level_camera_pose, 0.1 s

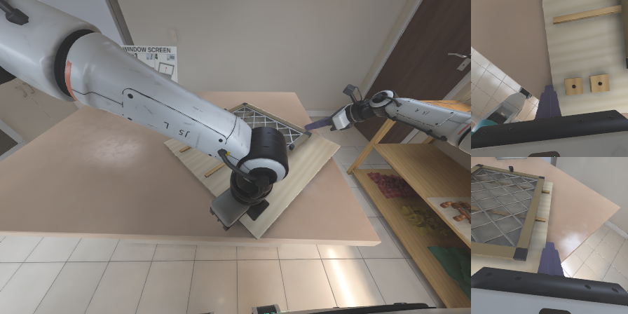R 323 397 583, -47 69 55, 74 -3 67, 0. L -6 401 175, -16 98 10, 71 5 70, 0. Base. Head -5 45. Camera 1316, 0 71 71, 100 0 0
R581599396453569555574497567000 L499600294484598510571505570000 B500500500 E500500

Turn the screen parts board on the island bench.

R579600396450569551571500570000 L500600294488598513571500570000 E501500
